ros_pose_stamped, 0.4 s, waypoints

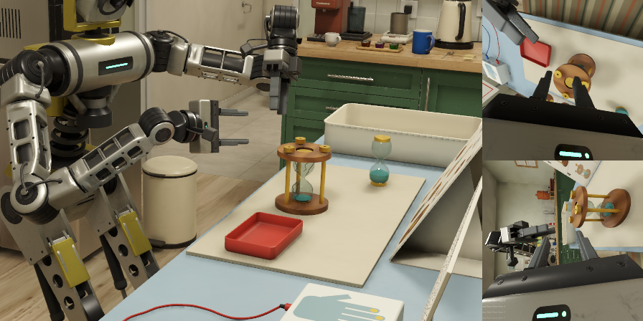R 464 14 1008, 39 91 -13, 20 -22 -95, 50. L 486 128 1036, 19 -37 -91, -14 90 -40, 40. Base. Camera 1401 -1405 1451, -53 80 -29, 83 56 3
right_pose: {position: {x: 0.4640, y: 0.0142, z: 1.0076}, orientation: {x: -0.750, y: 0.049, z: -0.222, w: 0.621}}
right_gripper: {position: 0.0501}
left_pose: {position: {x: 0.4862, y: 0.1281, z: 1.0365}, orientation: {x: -0.090, y: 0.973, z: -0.199, w: 0.081}}
left_gripper: {position: 0.0404}
base: {forward: 0.0000, left: 0.0000, turn_left: 0.000}

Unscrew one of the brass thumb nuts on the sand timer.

right_pose: {position: {x: 0.4788, y: 0.0539, z: 0.9460}, orientation: {x: -0.706, y: 0.104, z: -0.125, w: 0.689}}
left_pose: {position: {x: 0.5342, y: 0.0996, z: 1.0194}, orientation: {x: 0.188, y: 0.982, z: -0.020, w: 0.013}}
base: {forward: -0.0002, left: 0.0000, turn_left: 0.000}
